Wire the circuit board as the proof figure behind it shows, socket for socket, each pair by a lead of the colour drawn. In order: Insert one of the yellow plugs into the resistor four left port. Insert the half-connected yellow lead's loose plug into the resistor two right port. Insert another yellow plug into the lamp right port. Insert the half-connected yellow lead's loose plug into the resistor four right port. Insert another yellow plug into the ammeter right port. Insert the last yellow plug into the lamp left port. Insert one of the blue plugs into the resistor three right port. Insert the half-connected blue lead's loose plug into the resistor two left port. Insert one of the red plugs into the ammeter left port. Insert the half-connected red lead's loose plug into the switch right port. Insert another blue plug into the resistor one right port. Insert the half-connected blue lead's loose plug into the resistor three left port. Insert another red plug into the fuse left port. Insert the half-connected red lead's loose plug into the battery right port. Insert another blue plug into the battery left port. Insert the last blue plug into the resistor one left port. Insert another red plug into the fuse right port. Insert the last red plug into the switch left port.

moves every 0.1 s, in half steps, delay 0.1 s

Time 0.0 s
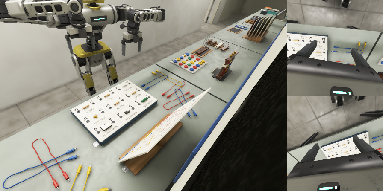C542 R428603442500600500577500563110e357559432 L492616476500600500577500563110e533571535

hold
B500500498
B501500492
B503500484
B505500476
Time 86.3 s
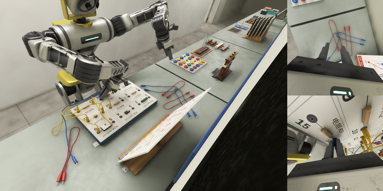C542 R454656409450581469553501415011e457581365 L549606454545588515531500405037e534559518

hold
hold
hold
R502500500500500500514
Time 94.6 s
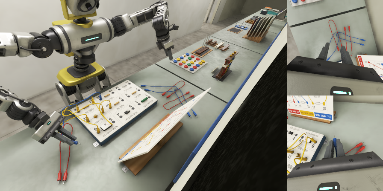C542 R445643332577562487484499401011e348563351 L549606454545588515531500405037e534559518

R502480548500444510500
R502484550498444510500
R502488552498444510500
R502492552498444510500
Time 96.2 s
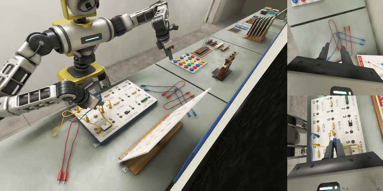C542 R464638383539577551579500439011e374618344 L549606454545588515531500405037e534559518

R553500570
R553500570
R551498568
R548498562
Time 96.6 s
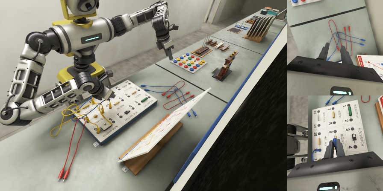C542 R475638398539576551579500439011e392626346 L549606454545588515531500405037e534559518

R540500552
R525500533
R511500516
R504500506
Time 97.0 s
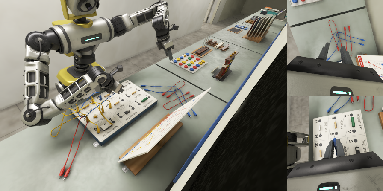C542 R483638409539576551579500439011e406629349 L550606454545588515531500405037e534559518

hold
hold
hold
hold
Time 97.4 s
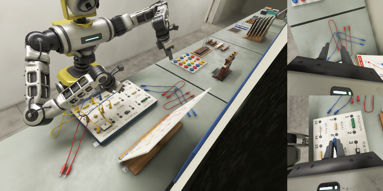C542 R484638410539576551579500439011e407630350 L549606454545588515531500405037e534559518

hold
R502476500498496502500
R506454502494490504500
R512454504482476509500
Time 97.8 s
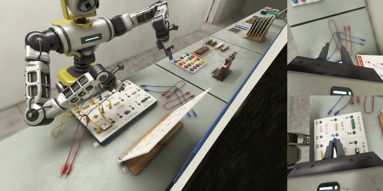C542 R484634409538577551580500441011e408629349 L549606454545588515531500405037e534559518

R516470507471464513500
R516486507464460513500
R514500507462460513500e584436507
R510508504460462510500e572420503
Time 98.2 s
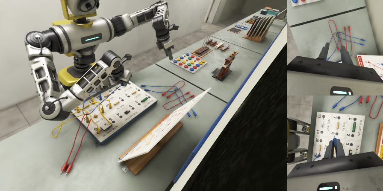C542 R487629411519590540593497463011e427618349 L550606454545588515531500405037e534559518

R508510502460464508500e562412502
R506510500458466506500e556406506
R504510502456466504500e553410516
R502508502456466500500e549410524
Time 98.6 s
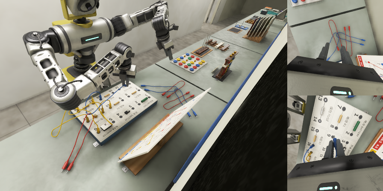C542 R489631411505599513599496490011e441600350 L549606454545588515531500405037e534559518

R500508500454468500500e545412530
R498508498452470498500e544418544
R494508500452472496500e542420552
R490508502450476494500e540422560
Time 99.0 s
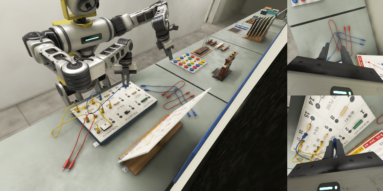C542 R489634411507598480599497515011e451581357 L549606454545588515531500405037e534559518

R486514499450480492500e539436570
R484540499456486492500
R484562499466492495500
R490568500482496497500
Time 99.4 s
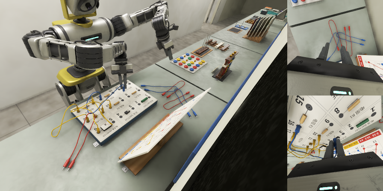C542 R486640411516585449596499529011e459570371 L549606454545588515531500405037e534559518

R496560500
R498540500
R500520502
hold
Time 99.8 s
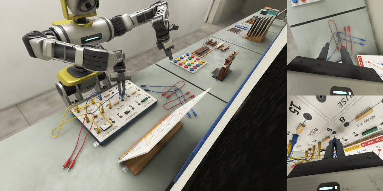C542 R485650411517582445595500530011e463575376 L549606454545588515531500405037e534559518

hold
R500500500
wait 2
R500502500
R500504500
R500506500
R500508500
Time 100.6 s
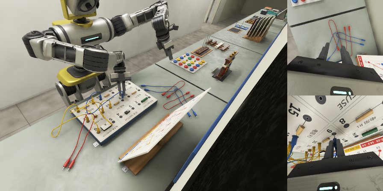C542 R485651411517582446595500530011e463576376 L549606454545588515531500405037e534559518

R500510500
R500512502
R500512502
R500510500
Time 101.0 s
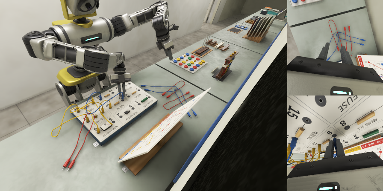C542 R485653411517582446595500530011e463577377 L549606454545588515531500405037e534559518

R500512500
R500516500
R500516500
R500516500
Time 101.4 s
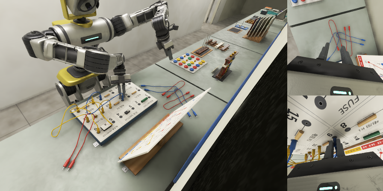C542 R485655411517582445595500530011e464578378 L549606454545588515531500405037e534559518

R500520500
R500524500
R500524500
R500524500
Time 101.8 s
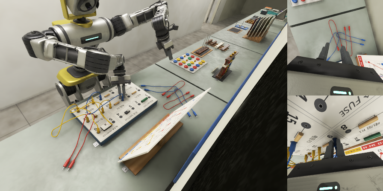C542 R485656411517581444595500530011e464579378 L549606454545588515531500405037e534559518

R502500500500500500500
R500500500504500502500
hold
hold
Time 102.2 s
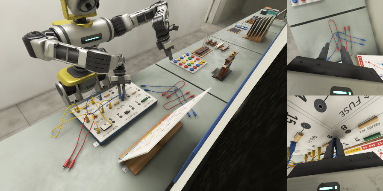C542 R485656411517581444595501530011e464579378 L550606454545588515531500405037e534559518

hold
hold
R500500500500500500514
R500502500502500500500
hold
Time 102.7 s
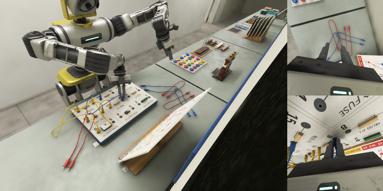C542 R485656411517581445595500530019e464579378 L549606454545588515531500405037e534559518

R500500500
hold
hold
R496478510
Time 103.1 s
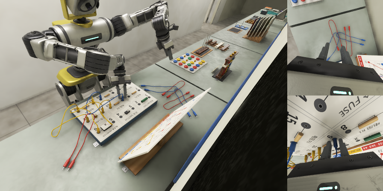C542 R485656411517582445595500530025e464579378 L549606454545588515531500405037e534559518

R493452518
R492426506504512492500
R493414484509526484500e479444469
R496426452511542476500e466434453
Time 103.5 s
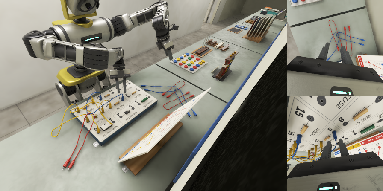C542 R483642412517583447598494521025e462571375 L550606454545588515531500405037e534558518

R499448430513552468500e452450432
R499466422515556465500
R499474420513558464500
R497480422511558464500
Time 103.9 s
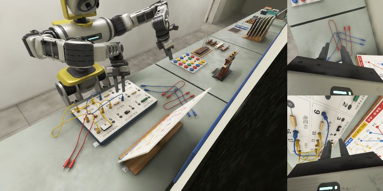C542 R483634398516584449595473485025e454564364 L549606454545588515531500405037e534559518

R495484424509558464500
R491488424507556464500
R489490424507556464503
R487492425505558462500
